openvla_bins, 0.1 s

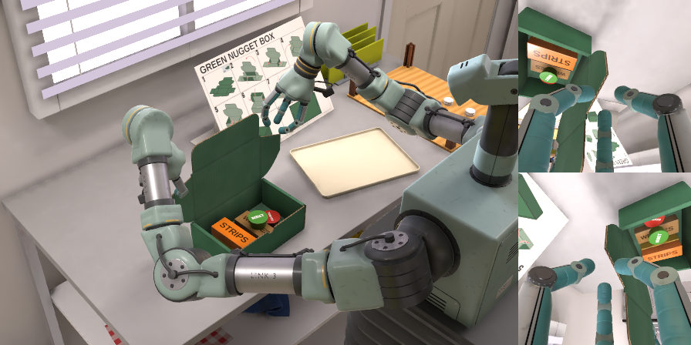R 42 -121 1646, -42 75 51, -18 48 -86, 27, tips 0 -22 147, 19 11 146, -19 11 147. L -190 25 1465, 7 45 89, -97 23 -4, 27, tips 0 22 147, 19 -11 147, -18 -11 146. Base. Camera 1164, 0 -78 -63

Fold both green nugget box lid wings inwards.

126 135 131 128 128 128 41 128 131 128 125 126 128 131 126 128 129 133 134 128 128 128 40 128 125 128 125 130 128 131 130 128 128 128 128
